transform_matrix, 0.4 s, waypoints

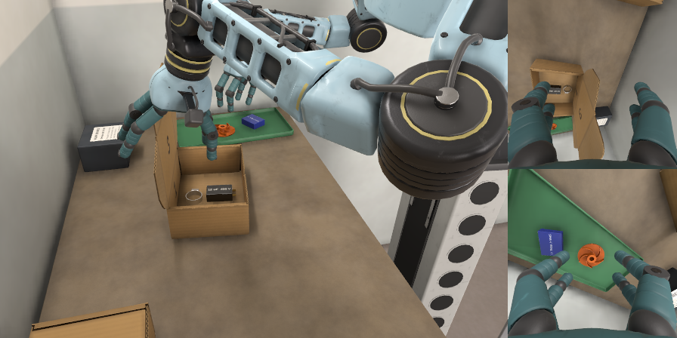R 364 -324 107, 18 0 -98, 65 75 12, 61, tips 19 -39 131, 19 38 131, -19 38 131, -19 -38 131. L 482 151 250, 30 -17 -94, 93 26 25, 112, tips 19 66 131, 19 -66 131, -19 -66 131, -19 66 131. Base. Camera 393 693 554, -7 -83 -55, -100 8 -1
right matrix: -0.739 0.651 0.176 0.364 0.661 0.750 0.000 -0.324 -0.132 0.116 -0.984 0.107; gripper: 0.061; thumb: 0.019 -0.039 0.131; index: 0.019 0.038 0.131; middle: -0.019 0.038 0.131; ring: -0.019 -0.038 0.131
left matrix: -0.196 0.933 0.302 0.482 0.951 0.256 -0.173 0.151 -0.239 0.253 -0.937 0.250; gripper: 0.112; thumb: 0.019 0.066 0.131; index: 0.019 -0.066 0.131; middle: -0.019 -0.066 0.131; ring: -0.019 0.066 0.131
base: 0.000 0.000 0.000

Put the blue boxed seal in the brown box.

right matrix: -0.624 0.776 0.093 0.326 0.779 0.626 0.007 -0.407 -0.053 0.077 -0.996 0.091; gripper: 0.062; index: 0.019 0.039 0.131; middle: -0.019 0.039 0.131; ring: -0.019 -0.039 0.131
left matrix: -0.197 0.933 0.302 0.482 0.951 0.256 -0.172 0.150 -0.238 0.254 -0.938 0.250
